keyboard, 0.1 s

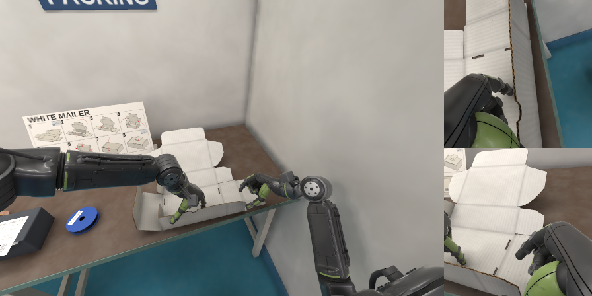R 79 500 346, -69 70 -19, -27 0 96, 34, tips 15 13 124, 15 80 125, 6 44 74, -10 40 66, -21 39 60. L -114 542 305, -29 92 -25, -70 -39 -60, 71, tips 15 10 122, 16 -109 122, 6 -43 74, -10 -40 66, -21 -39 59. Base. Head -18 40. Camera 1429, 0 64 77, 100 0 0

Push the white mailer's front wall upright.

L> x15 index 0 3 1
